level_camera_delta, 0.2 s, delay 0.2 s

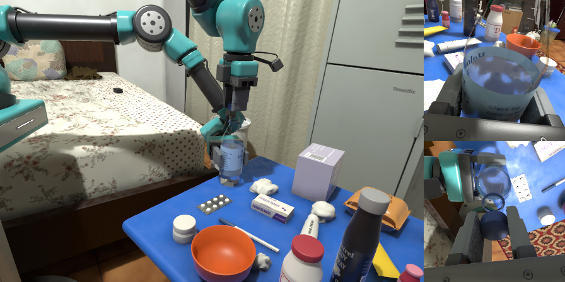R 63 150 612, 0 100 0, 44 0 -90, 30. L 68 296 605, 24 0 -97, -97 0 -24, 59. Camera 1025, 2 38 92, 100 -4 0

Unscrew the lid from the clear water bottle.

R442507445500500500495 L500500500500500500498
